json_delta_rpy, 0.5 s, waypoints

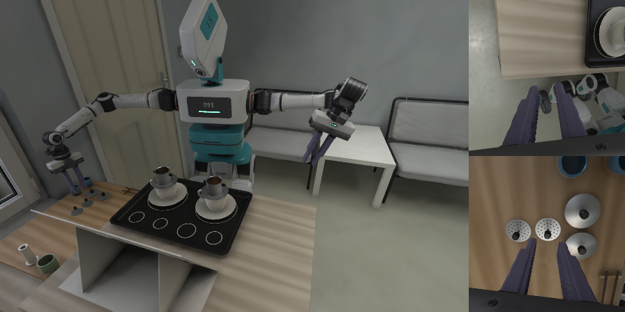R 394 -593 756, 7 17 -98, -93 36 0, 32. L 401 427 1004, 0 -34 -94, 0 -94 34, 24. Base. Camera 1139 301 1438, -85 -16 -50, -17 98 -3

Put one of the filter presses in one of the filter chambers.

{"right": {"position": {"x": 2.4, "y": 7.4, "z": -59.9}, "rotation": {"roll": -0.2, "pitch": 0.1, "yaw": 0.0}}, "left": {"position": {"x": 0.0, "y": -0.1, "z": -0.1}}, "base": {"forward": -0.1, "left": 0.0, "turn_left": 0.0}}
